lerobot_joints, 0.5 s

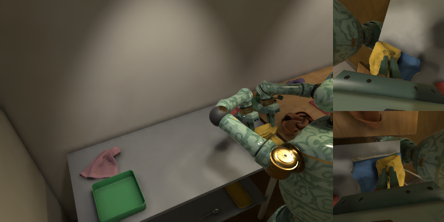R joints 92 19 -81 87 159 -136 25, 433 -68 128, -50 -2 -87, -86 -13 50, 8. L joints 112 21 -108 90 160 -105 13, 428 75 130, -50 -2 -87, 86 13 -50, 7. Torso joints 240. Base. Camera -316 860 1152, 71 -28 -64, -41 -91 -6
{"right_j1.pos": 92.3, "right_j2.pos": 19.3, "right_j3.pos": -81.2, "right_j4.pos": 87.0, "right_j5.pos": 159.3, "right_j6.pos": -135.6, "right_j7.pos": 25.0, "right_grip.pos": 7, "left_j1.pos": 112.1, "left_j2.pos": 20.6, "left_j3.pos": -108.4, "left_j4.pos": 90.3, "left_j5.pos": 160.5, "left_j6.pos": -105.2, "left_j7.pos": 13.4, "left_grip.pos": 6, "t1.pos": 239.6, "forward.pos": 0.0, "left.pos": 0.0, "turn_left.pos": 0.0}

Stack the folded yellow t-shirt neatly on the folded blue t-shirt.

{"right_j1.pos": 86.3, "right_j2.pos": 16.1, "right_j3.pos": -80.0, "right_j4.pos": 78.1, "right_j5.pos": 151.8, "right_j6.pos": -136.1, "right_j7.pos": 17.9, "right_grip.pos": 4, "left_j1.pos": 105.4, "left_j2.pos": 18.1, "left_j3.pos": -108.7, "left_j4.pos": 82.1, "left_j5.pos": 155.6, "left_j6.pos": -104.9, "left_j7.pos": 8.3, "left_grip.pos": 5, "t1.pos": 239.7, "forward.pos": 0.0, "left.pos": 0.0, "turn_left.pos": 0.0}
